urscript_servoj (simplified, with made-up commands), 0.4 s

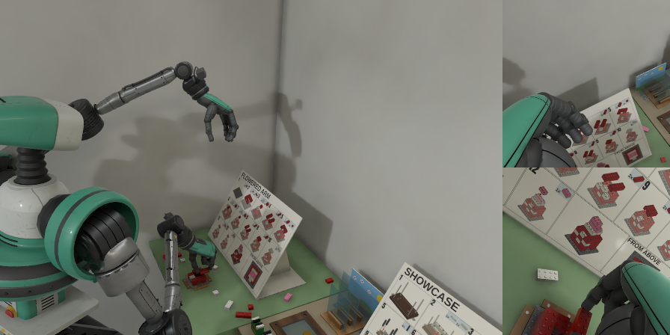R joints 14 25 -31 122 -8 -99 65, 443 -176 56, 2 1 -100, 83 -55 1, 14, tips 15 27 124, 15 69 125, 6 44 64, -10 41 57, -21 41 52. L joints 125 -11 -81 36 111 -79 26, 509 -198 500, -27 -22 -94, -82 57 10, 45, tips 15 -17 124, 21 -77 125, 4 -77 125, -13 -77 122, -28 -80 109. Torso joints 267. Base. Camera -427 -862 878, 79 47 -38, 52 -85 3
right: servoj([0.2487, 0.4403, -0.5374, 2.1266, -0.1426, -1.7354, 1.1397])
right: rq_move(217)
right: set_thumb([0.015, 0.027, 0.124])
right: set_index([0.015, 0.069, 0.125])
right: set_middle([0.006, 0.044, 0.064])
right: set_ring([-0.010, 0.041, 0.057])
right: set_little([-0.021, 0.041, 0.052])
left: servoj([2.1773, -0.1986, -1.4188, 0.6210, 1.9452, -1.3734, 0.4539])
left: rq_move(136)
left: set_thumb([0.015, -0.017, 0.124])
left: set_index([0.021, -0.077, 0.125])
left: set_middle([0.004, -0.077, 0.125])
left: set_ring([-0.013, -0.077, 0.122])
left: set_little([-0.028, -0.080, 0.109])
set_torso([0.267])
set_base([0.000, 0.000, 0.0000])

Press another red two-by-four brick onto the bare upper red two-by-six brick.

right: servoj([0.2089, 0.4814, -0.5419, 2.1713, -0.1142, -1.6887, 1.1099])
right: rq_move(255)
right: set_thumb([0.016, 0.038, 0.122])
right: set_index([0.017, 0.057, 0.123])
right: set_middle([0.006, 0.045, 0.063])
right: set_ring([-0.011, 0.042, 0.057])
right: set_little([-0.022, 0.042, 0.051])
left: servoj([2.1776, -0.1982, -1.4193, 0.6220, 1.9447, -1.3731, 0.4548])
left: rq_move(135)
left: set_index([0.021, -0.078, 0.125])
left: set_little([-0.028, -0.079, 0.109])
